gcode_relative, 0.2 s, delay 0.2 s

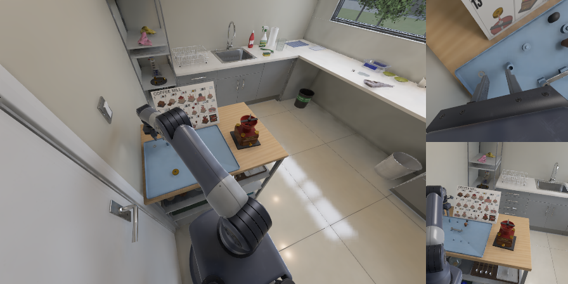R 692 214 76, 11 -4 -99, -29 -96 1, 38. Base. Camera 14 126 747, 60 -24 -76, -38 -93 0

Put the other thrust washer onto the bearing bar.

G91 G1 X2.7 Y8.8 Z-4.0
